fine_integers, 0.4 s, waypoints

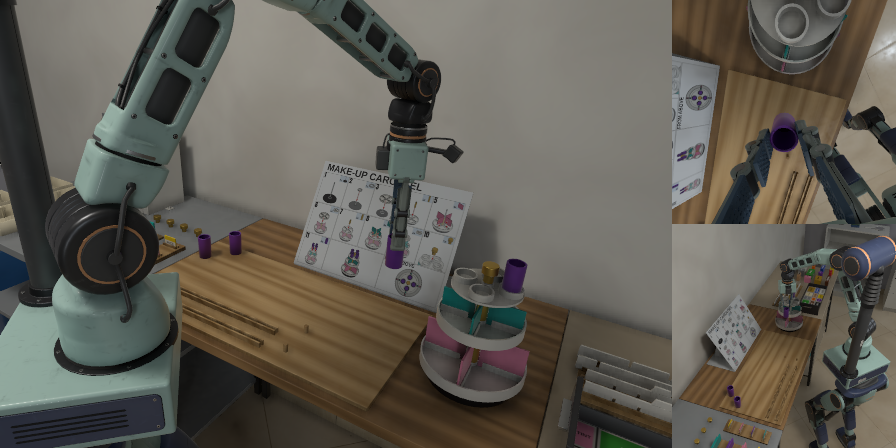R 493 178 269, 0 -1 -100, -28 -96 1, 32. Base. Camera 159 -562 639, 25 88 -40, 97 -26 5
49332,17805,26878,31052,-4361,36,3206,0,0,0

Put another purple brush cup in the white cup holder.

56819,12531,29816,31033,-4476,58,0,1,-1,0
